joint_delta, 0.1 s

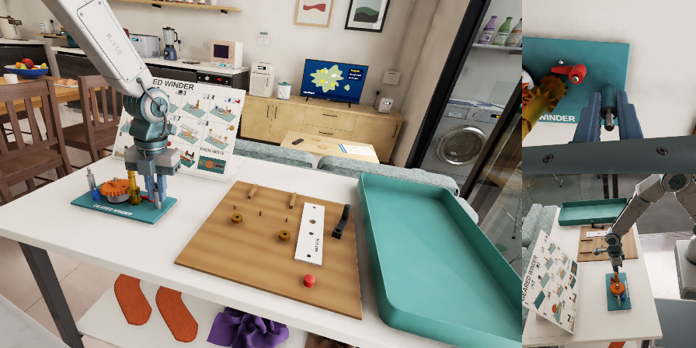R joints -30 34 -21 118 22 32 -27, 488 97 48, 0 0 -100, 34 -94 0, 15. Torso joints 525. Camera 100 -329 406, 82 33 -46, 42 -90 10

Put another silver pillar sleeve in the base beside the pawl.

R500500500500500500500515
